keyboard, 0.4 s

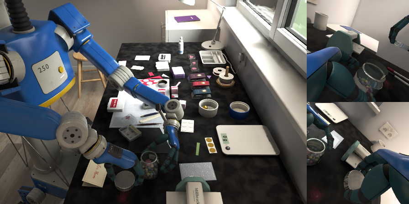R -97 571 429, 0 100 0, 100 0 -8, 48, tips 15 14 124, 20 77 125, 4 79 126. L -14 668 580, -72 43 -55, -61 0 79, 87, tips 15 2 125, 21 -98 126, 4 -101 126. Camera 724, -2 58 81, 100 3 0

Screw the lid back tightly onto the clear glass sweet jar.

R> x15 L> a15 f9 s11 z2 thumb 0 3 -1 index 0 -2 -1
